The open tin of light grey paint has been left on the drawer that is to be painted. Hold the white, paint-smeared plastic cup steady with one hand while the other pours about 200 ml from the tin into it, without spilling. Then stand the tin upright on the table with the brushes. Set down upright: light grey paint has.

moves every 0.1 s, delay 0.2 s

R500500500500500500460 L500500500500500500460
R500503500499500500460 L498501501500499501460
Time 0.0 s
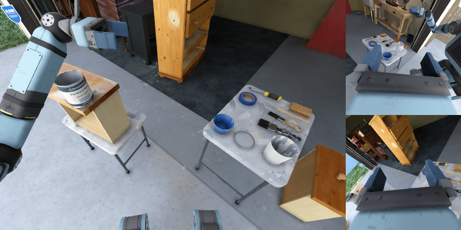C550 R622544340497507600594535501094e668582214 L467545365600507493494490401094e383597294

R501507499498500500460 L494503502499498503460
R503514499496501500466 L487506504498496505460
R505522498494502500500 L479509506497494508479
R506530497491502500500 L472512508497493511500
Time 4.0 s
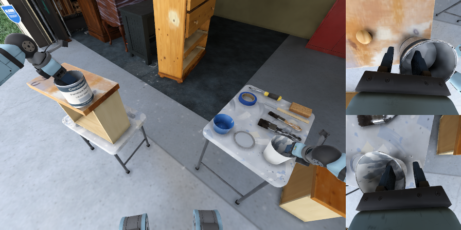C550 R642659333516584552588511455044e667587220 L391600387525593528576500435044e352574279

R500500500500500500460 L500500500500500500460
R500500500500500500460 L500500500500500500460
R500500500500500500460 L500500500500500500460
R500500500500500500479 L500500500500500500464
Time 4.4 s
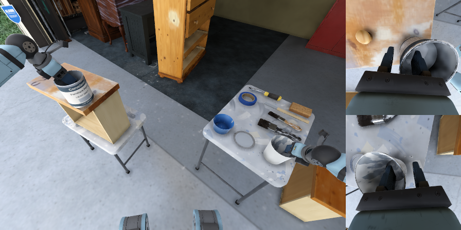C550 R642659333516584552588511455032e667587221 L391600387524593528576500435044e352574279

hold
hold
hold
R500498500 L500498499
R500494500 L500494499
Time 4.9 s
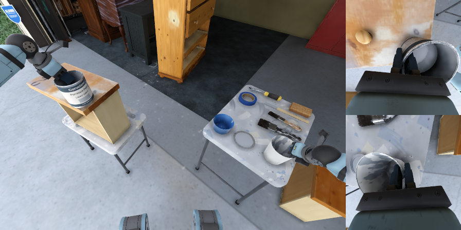C550 R642659333516584552588511455010e667587221 L391600387524593528576500435011e352574279

R498487501 L502487500
R493480502500499500500 L505479501e499490504
R485476505500497500500 L513478502501501500500
R475475508500495500500e503496511 L523479503501503500500
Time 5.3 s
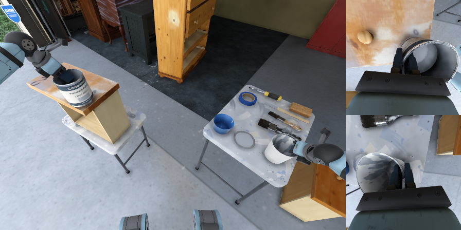C550 R641655333516584552589511455010e668585221 L391598387524593529576501435011e352574279

R467476512500494501500e500504515 L535485505501503500500
R460478514500493501500e497509520 L544492507502504500500
R456481515500491500500e494515523 L550497508502505501500
R454483515500491500500e490520524 L550497509502505501500
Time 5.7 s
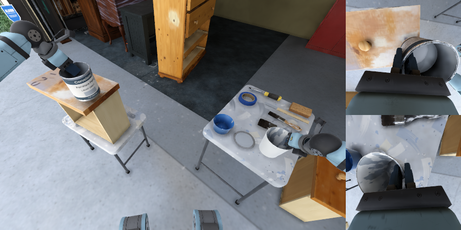C550 R629644337512584553592511462010e670584225 L403591389523592531573504432011e355571284

R454487515500491501500e486525525 L550497508502504501500
R453492516500491501500e482528526 L550499508502504501500
R452495516501491501500e478530527 L550502508502505502500
R451497516501491500500e476529528 L549505508503505502500
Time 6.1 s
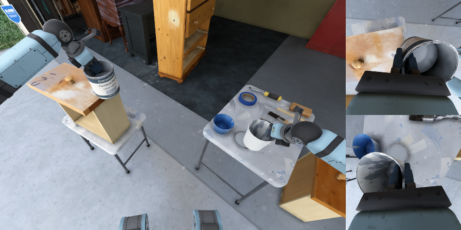C550 R608638344504584553596511475010e665592236 L426591393523592533568509427011e364573293

R451498515500490500500e474527529 L549509507503505501500
R451498516500490501500e472525529 L549512507502505501500
R451498516500491501500e471523530 L549513507502504501500
R451498516500491500500e470520530 L549513508502504501500
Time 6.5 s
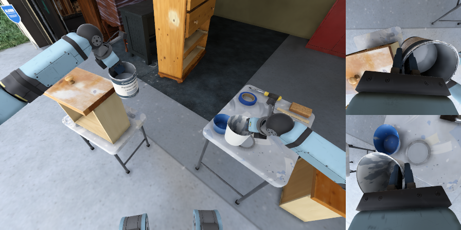C550 R586637351497584554599511489010e654605249 L448595398522591536562516423011e376576302

R452498515500491500500e470517530 L548513508502505501500
R452498515500491501500e469515529 L548512507502505501500
R451497515500490501500e468514529 L548513507502504502500
R451497515500490500500e467511529 L549512508503504502500
